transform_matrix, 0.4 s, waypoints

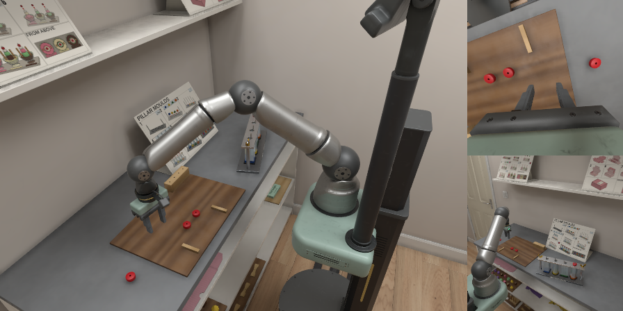R 538 358 924, -1 0 -100, 22 98 0, 45. Camera -29 874 1671, 38 -73 -57, -90 -43 -5
matrix: -0.976 0.219 -0.006 0.538 0.219 0.976 0.000 0.358 0.005 -0.002 -1.000 0.924; gripper: 0.045

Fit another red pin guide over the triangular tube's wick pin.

matrix: -0.967 0.254 0.001 0.545 0.254 0.967 0.001 0.505 -0.001 0.002 -1.000 0.877
